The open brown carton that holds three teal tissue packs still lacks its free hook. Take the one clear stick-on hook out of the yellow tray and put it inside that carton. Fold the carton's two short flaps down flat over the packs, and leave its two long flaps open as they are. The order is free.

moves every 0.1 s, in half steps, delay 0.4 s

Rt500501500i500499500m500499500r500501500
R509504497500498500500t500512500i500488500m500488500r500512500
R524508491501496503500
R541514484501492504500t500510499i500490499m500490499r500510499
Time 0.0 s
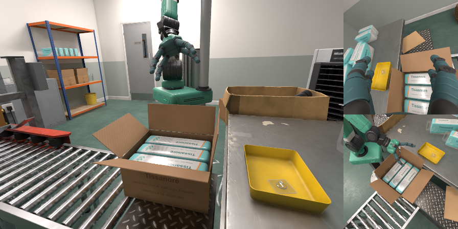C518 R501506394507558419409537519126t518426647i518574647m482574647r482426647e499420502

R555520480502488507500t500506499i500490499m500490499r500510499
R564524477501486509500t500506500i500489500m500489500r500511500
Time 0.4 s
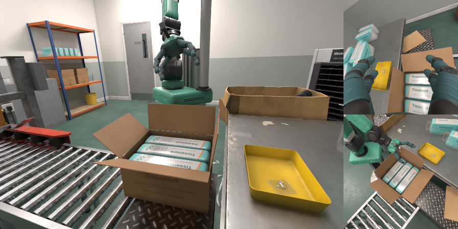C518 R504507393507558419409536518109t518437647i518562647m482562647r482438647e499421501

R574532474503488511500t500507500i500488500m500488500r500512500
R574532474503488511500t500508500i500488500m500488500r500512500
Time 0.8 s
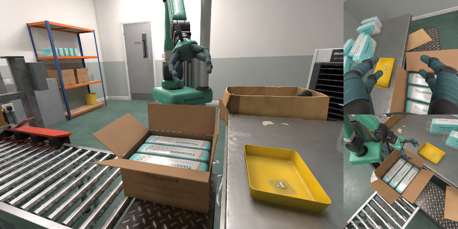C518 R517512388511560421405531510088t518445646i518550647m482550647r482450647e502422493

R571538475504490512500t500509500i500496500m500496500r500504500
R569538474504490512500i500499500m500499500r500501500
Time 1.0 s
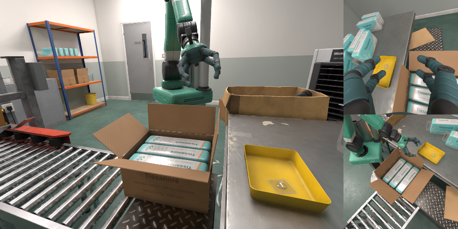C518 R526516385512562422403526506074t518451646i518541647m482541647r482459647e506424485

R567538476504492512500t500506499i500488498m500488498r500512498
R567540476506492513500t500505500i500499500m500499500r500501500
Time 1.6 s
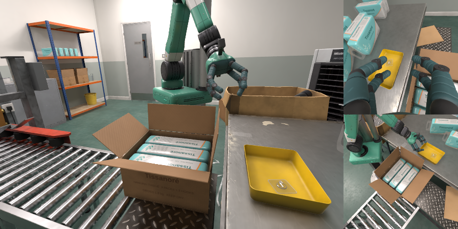C518 R546528377510567427401513498048t518465646i518529646m482529646r482471646e518430470

R557554479510494509500
R556556478508494507500
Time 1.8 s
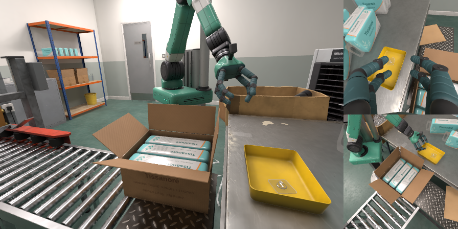C518 R551531375509569428401510496045t518467646i518528646m482528646r482472646e520432468

R553560479506494506500i500501500m500501500r500499500
R548560482505496504500
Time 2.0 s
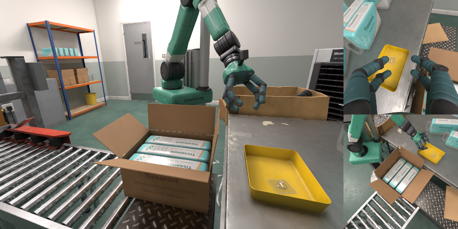C518 R557536373508571430400506494048t518467647i518532647m482532647r482469647e525436463

R540558486505496504500
R532550487504496501500
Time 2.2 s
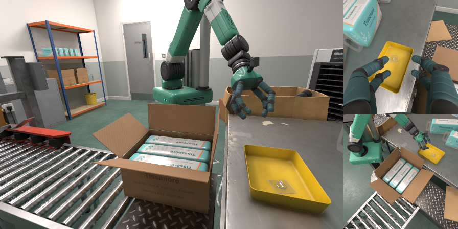C518 R563542370507574433400503493050t518467647i518532647m482532647r482468647e530440459

R524538491502496501500
R516526495502498501500
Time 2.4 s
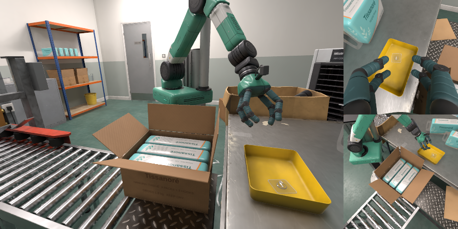C518 R568548368507576435400501491050t518467647i518533647m482533647r482467647e534445454

R509514497
R503506497
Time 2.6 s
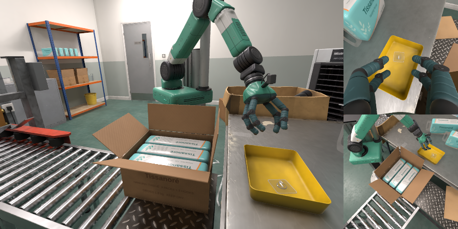C518 R572554367507577436401500490050t518467647i518533647m482533647r482467647e538450451

hold
hold
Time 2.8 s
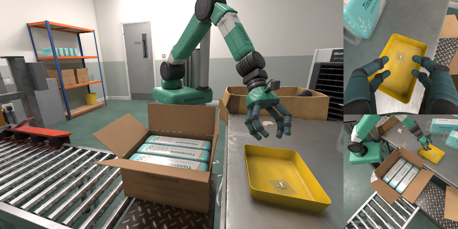C518 R574558366507577437401500489050t518467647i518533647m482533647r482467647e540453449

R501502498t500502500i500499500m500499500r500501500
R501512485t500513500i500488500m500488500r500512500
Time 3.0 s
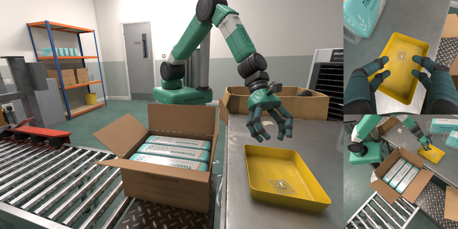C518 R575559366507578437401500489050t518467647i518533647m482533647r482467647e541454448

R504522470
R504534455500498500500t500511500i500488500m500488500r500512500
R506540449i500494500m500494500r500506500
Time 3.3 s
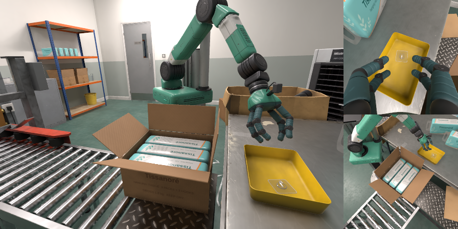C518 R575559366507578437401500489050t518467647i518533647m482533647r482467647e541455448

R505546447t500503499i500497499m500497499r500503499
R504546449t500507498i500492498m500492498r500508498
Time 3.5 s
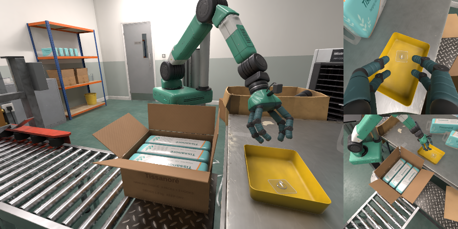C518 R575560365507578437401500489044t518471647i518531647m482531647r482469647e542456447

R504550455t500501500i500499500m500499500r500501500
R504550463498498499500
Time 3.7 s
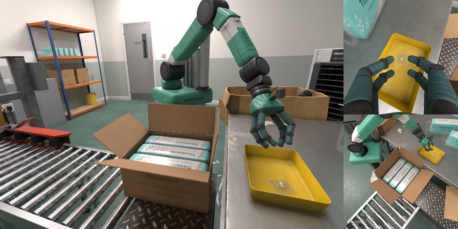C518 R575563361507578437401500488027t518479647i518522647m482522647r482478647e542459444

R502546473t500497501i500502501m500502501r500498501
R501538484
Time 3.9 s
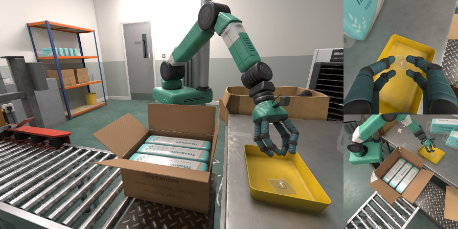C518 R576569354508578438401500488021t518482646i518519646m482519646r482481646e543467438

R502528492500500500500
R501518498
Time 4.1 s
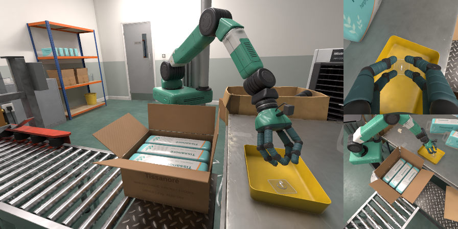C518 R576572351508578438401500488015t518485646i518516646m482516646r482484646e543470436

R501508498
hold
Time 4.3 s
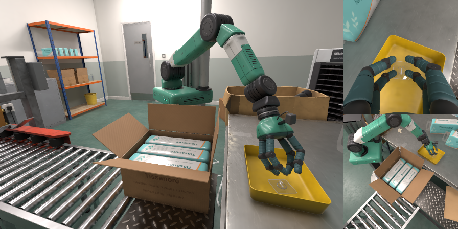C518 R576578348508577437401500487019t518483647i518518647m482518647r482482647e544477433

hold
hold
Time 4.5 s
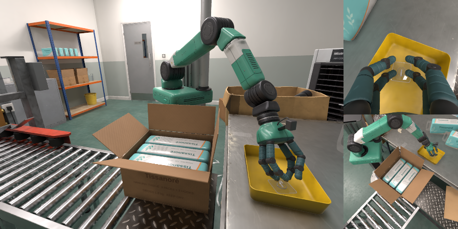C518 R576580347508577437401500487019t518482647i518518647m482518647r482482647e544478432

R500502500
R500504500
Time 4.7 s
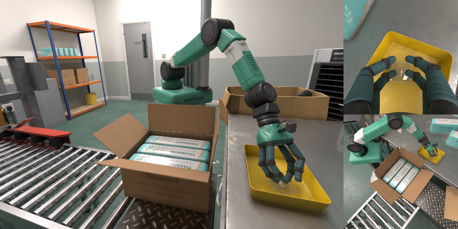C518 R576581347508577437401500487019t518482647i518518647m482518647r482482647e545479432

R500508500
R500508500
R500508500
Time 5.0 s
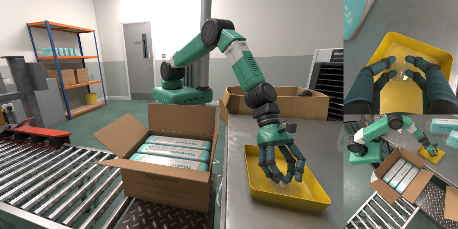C518 R576581347508577437401500487019t518482647i518518647m482518647r482482647e545479432

R500508500
R500510500
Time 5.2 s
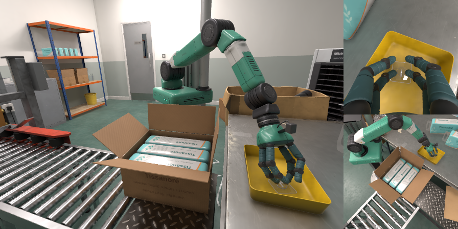C518 R576582347508577437401500487019t518482647i518518647m482518647r482482647e545479432

R499512502
R500512500
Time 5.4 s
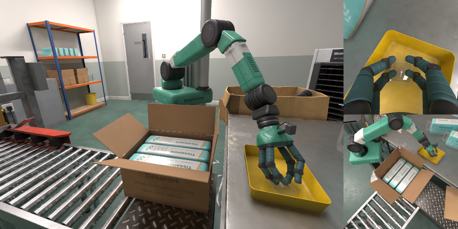C518 R576583347508577437401500487019t518482647i518518647m482518647r482482647e545480432

R500500500
hold
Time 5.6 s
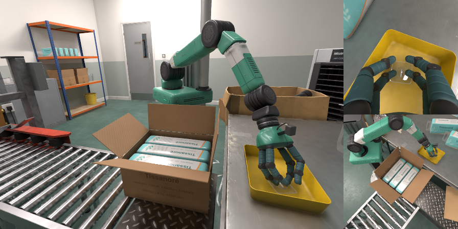C518 R576584347508577437401500487019t518482647i518518647m482518647r482482647e545480431

hold
hold
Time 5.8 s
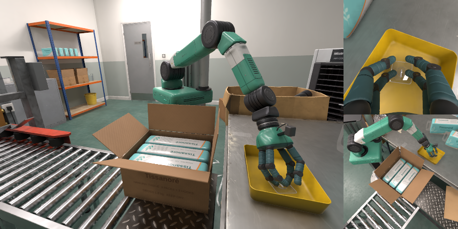C518 R576584347508577437401500487019t518482647i518518647m482518646r482482646e545481431

hold
hold
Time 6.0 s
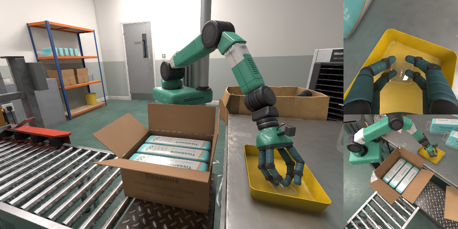C518 R576584347508577437401500487019t518482647i518518647m482518647r482482647e545481431

R497498501t500505500i500495500m500495500r500505500
R497496501
Rt500506500i500495500m500495500r500505500
Rt500505500i500495500m500495500r500505500
Rt500505500i500495500m500495500r500505500
